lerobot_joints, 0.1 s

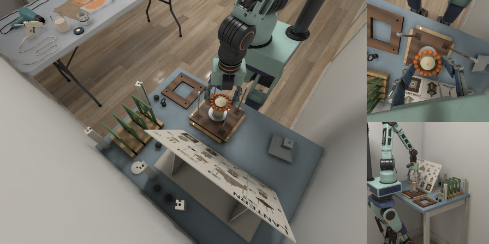R joints -58 16 -52 141 24 32 -47, 323 50 137, 0 0 -100, -56 83 0, 84. Torso joints 404. Base. Camera 692 203 698, -33 -33 -88, -63 78 -6
{"j1.pos": -57.7, "j2.pos": 16.0, "j3.pos": -51.7, "j4.pos": 140.6, "j5.pos": 24.1, "j6.pos": 31.9, "j7.pos": -47.5, "grip.pos": 61, "t1.pos": 403.6, "forward.pos": 0.0, "left.pos": 0.0, "turn_left.pos": 0.0}

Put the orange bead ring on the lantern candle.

{"j1.pos": -48.7, "j2.pos": 21.6, "j3.pos": -42.4, "j4.pos": 141.6, "j5.pos": 34.1, "j6.pos": 26.3, "j7.pos": -56.7, "grip.pos": 52, "t1.pos": 403.6, "forward.pos": -0.1, "left.pos": 0.0, "turn_left.pos": 0.0}
